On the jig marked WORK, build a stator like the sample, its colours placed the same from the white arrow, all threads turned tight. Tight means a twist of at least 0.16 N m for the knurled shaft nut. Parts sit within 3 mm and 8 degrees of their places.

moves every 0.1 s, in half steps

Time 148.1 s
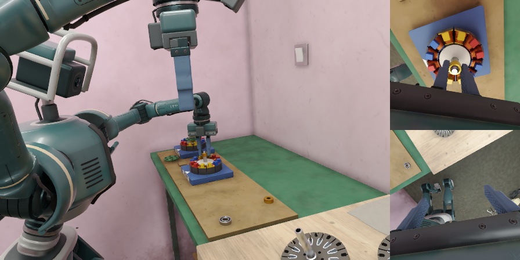C513 R495518366501600500503500400110e431494338 L500595531500600500597500476022e435552567

L500512500
L500512500
L500512500
L500510500
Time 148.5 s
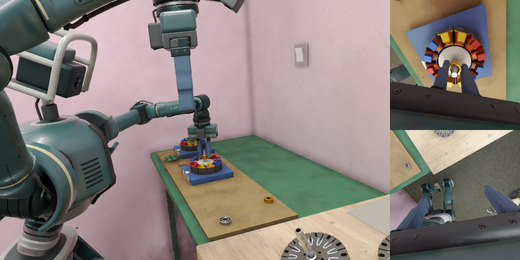C513 R495518366501600500503500400110e431494338 L500597531500600500597500476022e435552568

L500510500
L500510500
L500512500
L500512500
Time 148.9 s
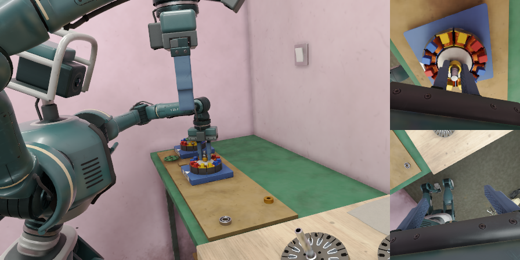C513 R495518366501600500503500400110e431494338 L500600531500600500597500476022e435553568

L500510500
L500506500
hold
hold
L500500500500500500540
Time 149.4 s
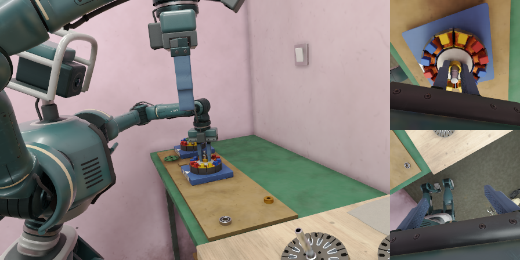C513 R495518366501600500503500400110e431494338 L500601531500600500597500476022e435553568

L500500500500500500540
L500500500500500500540
hold
hold
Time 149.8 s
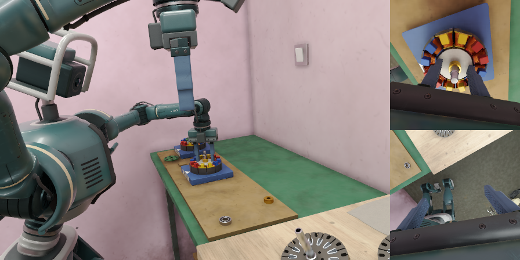C513 R495518366501600500503500400110e431494338 L500601531500600500597500476048e435553568

hold
hold
hold
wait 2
L500494500
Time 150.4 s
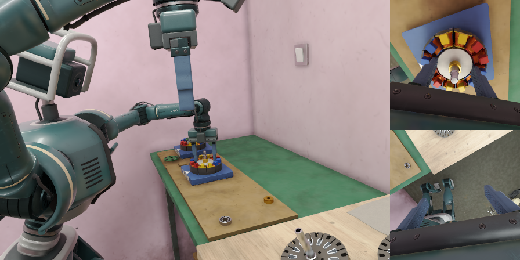C513 R495518366501600500503500400110e431494338 L500600531500600500597500476066e435553568

L500480500
L498460504502504499500
L492438510502510499500e494480501
L476436531500516500500e475480508
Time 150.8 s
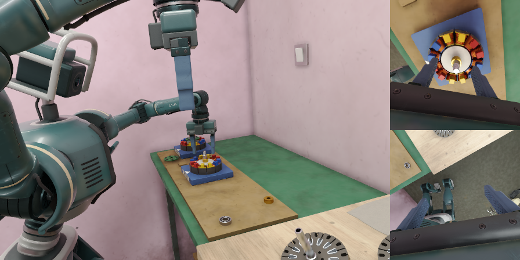C513 R495518366501600500503500400110e431494338 L499591533501600501596500471066e434551568

L456452559500522500500
L441478580500526500500
L435500586500526500500
L434516589501526502500
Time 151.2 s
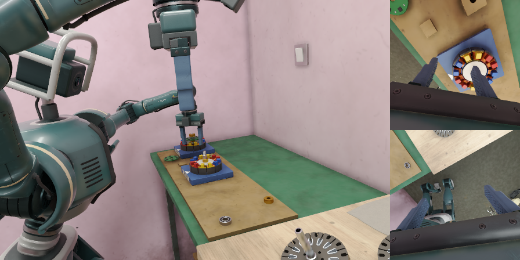C513 R495518366501600500503500400110e431494338 L487587549501600501589499454066e420551572

L434526589501528502500
L435532586500528500500
L437538582500528500500
L439544581500526500500
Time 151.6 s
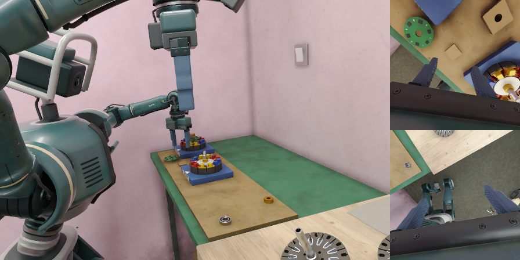C513 R495518366501600500503500400110e431494338 L474594567501600500578500437066e402554573

L439546581501526502500e434510491
L443548576501526502500e442510488
L452546564500524500500e455510487
L464542549500518500500
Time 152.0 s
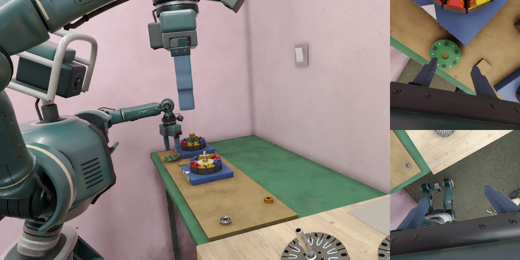C513 R495518366501600500503500400110e431494339 L463604582500600500566500425066e389556571

L477534532500514500500
L486524520
L495510508502504499500
L498502501
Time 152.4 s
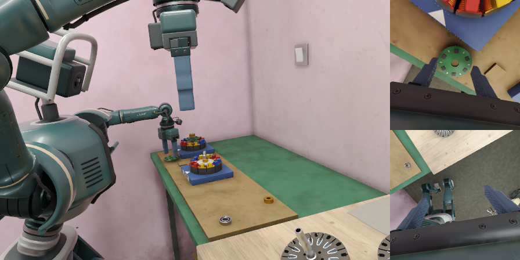C513 R495518366501600500503500400110e431494338 L460608585500600500562500422066e386556571

hold
hold
L500506500500500500516
L500510500
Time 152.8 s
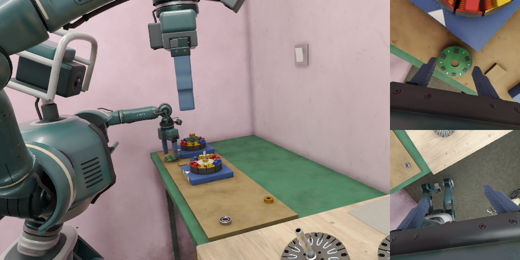C513 R495518366501600500503500400110e431494338 L460609585500600501562500421076e386556571

L500514500
L500514500
L500516500498500501500
L500516500
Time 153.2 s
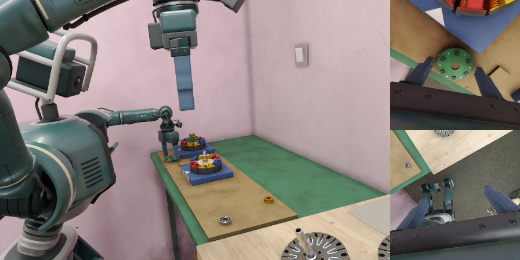C513 R495518366501600500503500400110e431494338 L460612585500600500562500421082e386556571

L500512500
hold
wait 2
L500498500500500500460
L500498500500500500460
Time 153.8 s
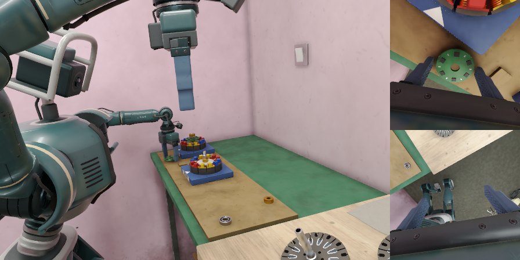C513 R495518366501600500503500400110e431494338 L460613585500600500562500421082e386556571

L500500500500500500460
L500500500500500500460
L500500500500500500460
L500500500500500500490
L500500500500500500490
L500500500500500500490
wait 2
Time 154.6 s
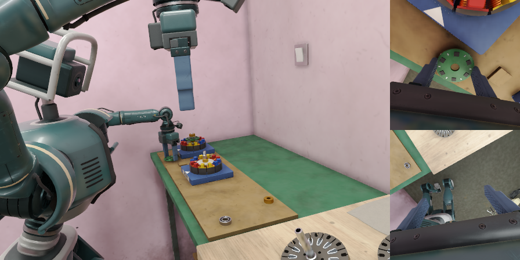C513 R495518366501600500503500400110e431494338 L460613585500600500562500421065e386556571

L500494500
L500482500
L508466490
L520454474
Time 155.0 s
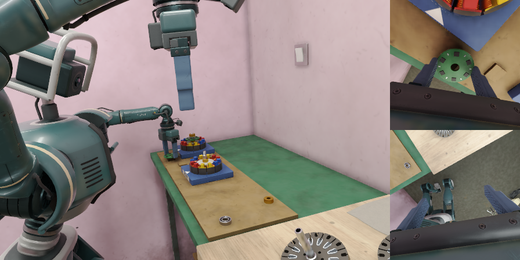C513 R495518366501600500503500400110e431494338 L461608584500600500562500421065e387556571

L537448452
L550450435
L557456424
L559462420
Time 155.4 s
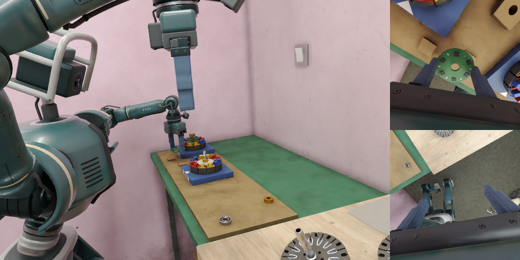C513 R495518366501600500503500400110e431494338 L471598570500600500562500421065e395555572

L561466419
L559468420
L561470419
L562472416
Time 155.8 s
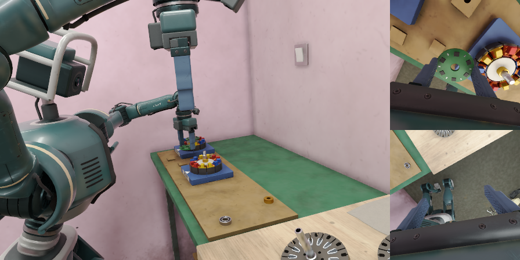C513 R495518366501600500503500400110e431494338 L484592553500600500562500421065e411553573

L562474416500498500500
L562478416e585480482
L557484424
L548490436
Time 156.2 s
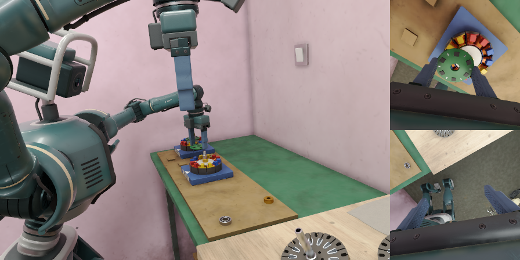C513 R495518366501600500503500400110e431494338 L496587536500600500563501422065e429550570

L535500453
L521510473
L511512487
L502508496
